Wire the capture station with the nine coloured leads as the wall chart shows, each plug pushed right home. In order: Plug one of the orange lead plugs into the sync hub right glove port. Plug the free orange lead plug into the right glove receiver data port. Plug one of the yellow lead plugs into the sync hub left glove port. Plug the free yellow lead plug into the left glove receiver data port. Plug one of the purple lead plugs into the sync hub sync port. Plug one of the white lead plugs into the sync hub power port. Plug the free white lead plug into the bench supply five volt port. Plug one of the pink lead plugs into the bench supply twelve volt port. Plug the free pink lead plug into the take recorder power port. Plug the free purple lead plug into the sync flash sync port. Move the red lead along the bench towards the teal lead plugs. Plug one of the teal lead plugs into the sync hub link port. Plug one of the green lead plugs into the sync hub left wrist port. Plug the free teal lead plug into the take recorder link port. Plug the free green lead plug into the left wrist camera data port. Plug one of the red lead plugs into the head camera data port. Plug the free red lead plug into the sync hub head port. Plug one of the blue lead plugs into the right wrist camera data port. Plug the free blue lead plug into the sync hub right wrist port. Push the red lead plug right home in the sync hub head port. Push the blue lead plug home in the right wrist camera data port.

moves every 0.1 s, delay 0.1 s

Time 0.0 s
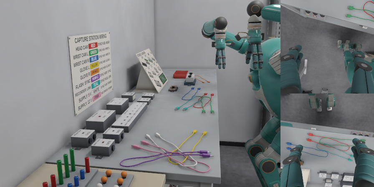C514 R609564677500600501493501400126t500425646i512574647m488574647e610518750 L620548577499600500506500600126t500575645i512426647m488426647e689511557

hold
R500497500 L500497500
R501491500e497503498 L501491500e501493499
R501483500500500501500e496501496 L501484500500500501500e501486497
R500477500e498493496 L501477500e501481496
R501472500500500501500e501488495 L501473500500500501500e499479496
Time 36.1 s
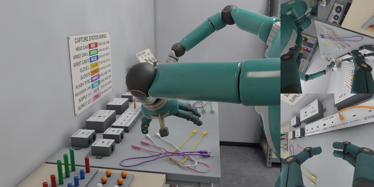C514 R514582607452582468530549582025t500478629i512520630m488521630e605494615 L512567435530567568405525516126t500575645i512426647m488426647e562524364

R518492488488515483500e504492499
R518492488488516483500e506494500
R518493488488517482500e507499502
R517492488488517483500e507501503
R518493488487516483500e506502503
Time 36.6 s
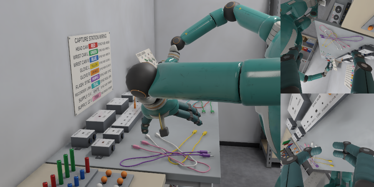C514 R525577600470587461568548555025t500478629i512520630m488521630e608491615 L512567435529567568405525516126t500575645i512426647m488426647e562524364

R518493488487516482500e506505504
R517492489488516482500e508507505
R518493489488517483500
R518493489487517483500e508504504
R518492488487516483500e509504504
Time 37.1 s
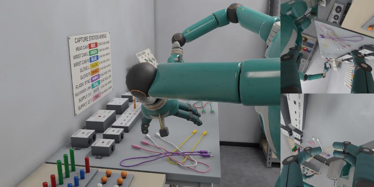C514 R535573594484584449594529520025t500478629i512520630m488521630e613493618 L512567435529567568405525516126t500575645i512426647m488426647e562524364

R518493488488516483500e508502503
R517492488488516483500e508500502
R517493490488516483500
R517495490488516483500
R512496492488515484500
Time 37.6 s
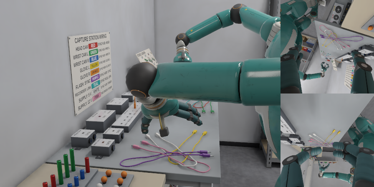C514 R545569587493575434599497486025t500478629i512520630m488521630e618494619 L512567435529567568405525516126t500575645i512426647m488426647e562524364

R508497496490513486500
R504499498493509490500
R501500499496505494500
R500500500498502498500
hold
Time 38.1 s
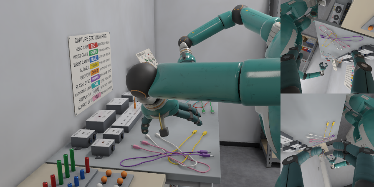C514 R548567585494567426592475470025t500478629i512520630m488521630e619495620 L512567435529567568405525516126t500575645i512426647m488426647e562524364

R500500500500500500500
hold
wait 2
R500501499e501505502
R499501497499499500500e502506502
R499501496e499507502
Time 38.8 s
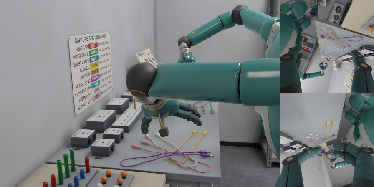C514 R548568585495567426592475470025t500478629i512520630m488521630e619497620 L512567435530567568405526516126t500575645i512426647m488426647e562524363

R498500496500498500500e500508502
R499502495500498499500e499511503
R499502495499498499500e500512503
R499502495e501512503
R499500496499499500500e502512503
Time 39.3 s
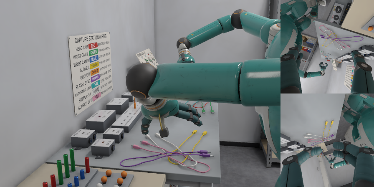C514 R548568582497566425593474473025t500478629i512520630m488521630e619502622 L512567435529567568405525516126t500575645i512426647m488426647e562524363

R500501497499499500500e502516504
Re504516504
Re505516504
R500500502e505514503
R501500503500501500500e507514503
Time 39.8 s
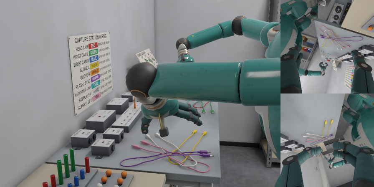C514 R548569582498565424593473475025t500478629i512520630m488521630e621510624 L512567435530567568405526516126t500575645i512426647m488426647e562524363

R501498504501502501500e508510502
R502500505e507510502
R501498505501502501500e506509502
R501500505e506510502
R501497505e505506501
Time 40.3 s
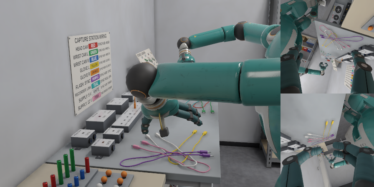C514 R548568584495567425592475471025t500478629i512520630m488521630e625516625 L512567435530567568405526516126t500575645i512426647m488426647e562524363

R502500504500501500500e504503500
R501499502e503502500
R500500501501501500500e501501500
hold
R500499500500500500500
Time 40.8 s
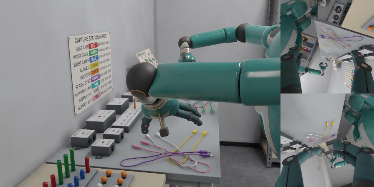C514 R549568586494567426592475470025t500478629i512520630m488521630e626517625 L512567435530567568405526516126t500575645i512426647m488426647e562524364

hold
Lt500499500i500501500m500501500
L502501504t500491500i500509500m500509500
L505503509500501500500t500488500i500512500m500512500
L511506519499503499500t500489500i500511500m500511500
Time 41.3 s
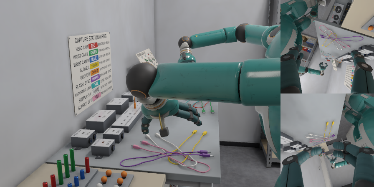C514 R549567586494567426592475470025t500478629i512520630m488521630e626517625 L513568437530567568405525517116t500567646i512434647m488434647e562524364

L517508530499504499500t500492500i500511500m500511500
L522511538499504499500t500494500i500511500m500511500
L525513543499505499500t500494500i500511500m500511500
L526514546499506499500t500494500i500511500m500511500
L526514546499505498500t500493500i500511500m500511500
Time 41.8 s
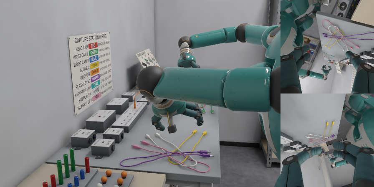C514 R549567586494567426592475470025t500478629i512520630m488521630e626517625 L523574456537568564407528524090t500557646i512449647m488449647e555531370

L526513546499505498500t500492500i500511500m500511500
L526513546499505499500t500492500i500511500m500511500
L527514547499506499500t500491500i500512500m500512500
L526514546499506499500t500491500i500512500m500512500
L526514546499505499500t500491500i500512500m500512500
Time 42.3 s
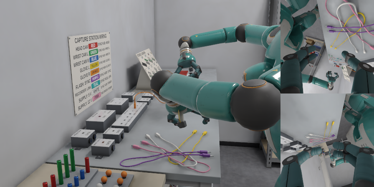C514 R549567586494567426592475470025t500478629i512520630m488521630e626517625 L537582483546567558411532533062t500545646i512466647m488466647e544541386

L526514546499505499500t500489500i500513500m500513500
L524513542499505498500t500488500i500513500m500513500
L520511536498505498500t500487499i500506499m500506499
L514508526499505499500t500487499i500505499m500505499
L509504515t500490500i500501500m500501500
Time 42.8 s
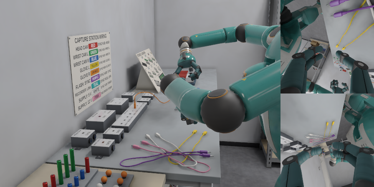C514 R549567586494567426592475470025t500478629i512520630m488521630e626517625 L549589506554567551416536541029t500528646i512482647m488482647e536549406

L504502506500502500500t500491497i500509497m500509497
Lt500497500i500501500m500501500
L500500500t500492498i500505499m500505499
Lt500482493i500512496m500512496
L500500500t500498500i500501500m500501500
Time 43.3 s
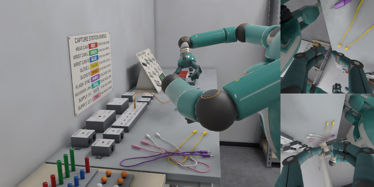C514 R549567586494567426592475470025t500478629i512520630m488521630e626517625 L550589509555567550417536543005t500512643i512490645m488490645e536549408

Lt500506503i500494502m500494502
B500498500
B500496500
B501494500
B501493500
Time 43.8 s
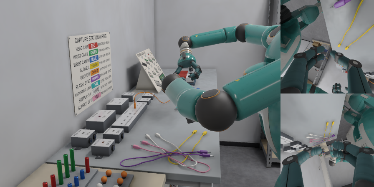C514 R549567587494567426592475470025t500478629i512520630m488521630e626517627 L551589510555567550417536543016t500517645i512484647m488484647e536549409

B501492500
B501490500
R500500500 B501488500
B501486500
B502484499
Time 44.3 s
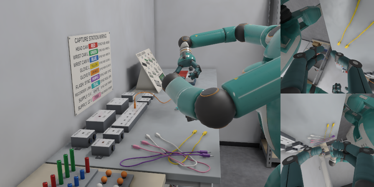C514 R550567592494567426592475470025t500478629i512520630m488521630e627517633 L551589515555567550417536543016t500517646i512484647m488484647e537549415

B502483499
B502481500
B502480500
B502478500
B502477500
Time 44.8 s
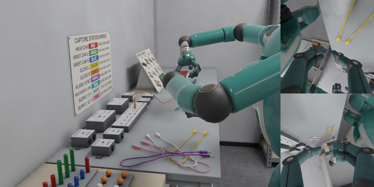C514 R551567604494567426592475470025t500478629i512520630m488521630e629517644 L553589527555567550417536544016t500517646i512484647m488484647e538549426

B502476500
B503474499
B503473499
B503472500
B503470500
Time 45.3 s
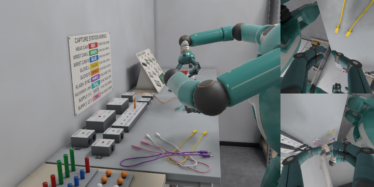C514 R553568617494567426592475469025t500478629i512520630m488521630e631517658 L555589540555567550417536544016t500517646i512484647m488484647e540549441

B503469499
B503468499
B503467500
B503466500
B504465499
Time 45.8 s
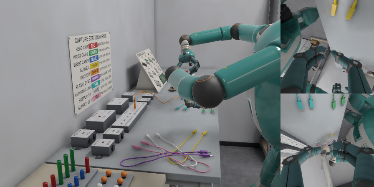C514 R556568636494567426592475469025t500478629i512520630m488521630e634517676 L558589559555567550417536544016t500517646i512484647m488484647e543549459

B504465499
B504464500
B504463500
B503462499
B503462499
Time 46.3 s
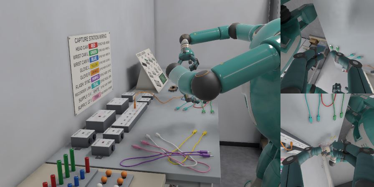C514 R560568657493567426592475469025t500478629i512520630m488521630e637517696 L561589580555567550418536544016t500517646i512484647m488484647e546549479

B504461499
B504461500
B504460500
B504460499
B504460499
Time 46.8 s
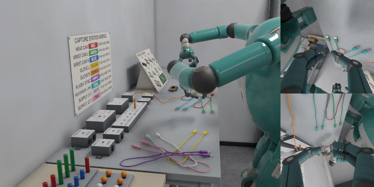C514 R563568677493567426592475469025t500478629i512520630m488521630e641517718 L564589600555567549418536544016t500517646i512484647m488484647e549549501

B504460499
B504460500
B504460500
B504460499
B504460499
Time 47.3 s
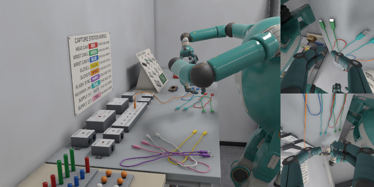C514 R566568699493567426592475469025t500478629i512520630m488521630e645517740 L567589622556567549418536544016t500517646i512484647m488484647e552549524

B504460500
B504461500
B504461499
B504462499
B504462499
